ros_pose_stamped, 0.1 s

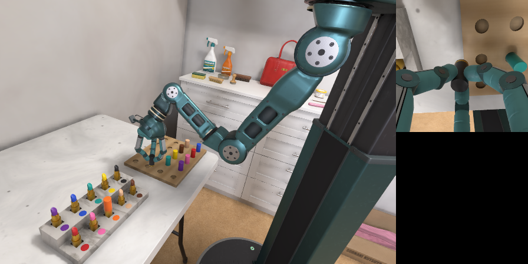R 464 -166 99, 0 0 -100, -91 -42 0, 13, tips 0 -15 151, 10 6 151, -16 9 152. Base. Camera 422 490 551, -15 -88 -46, -99 11 12
pose: {position: {x: 0.4641, y: -0.1661, z: 0.0985}, orientation: {x: 0.842, y: -0.539, z: -0.001, w: 0.002}}
gripper: {position: 0.0133}
thumb: {thumb_x: 0.0000, thumb_y: -0.0150, thumb_z: 0.1511}
index: {index_x: 0.0102, index_y: 0.0059, index_z: 0.1508}
middle: {middle_x: -0.0157, middle_y: 0.0091, middle_z: 0.1518}
base: {forward: 0.0000, left: 0.0000, turn_left: 0.000}

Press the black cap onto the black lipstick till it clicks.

pose: {position: {x: 0.5000, y: -0.1416, z: 0.1255}, orientation: {x: 0.842, y: -0.539, z: -0.001, w: 0.001}}
thumb: {thumb_x: 0.0000, thumb_y: 0.0088, thumb_z: 0.1371}
index: {index_x: -0.0168, index_y: -0.0101, index_z: 0.1298}
middle: {middle_x: 0.0151, middle_y: -0.0088, middle_z: 0.1292}
base: {forward: 0.0001, left: 0.0000, turn_left: 0.000}
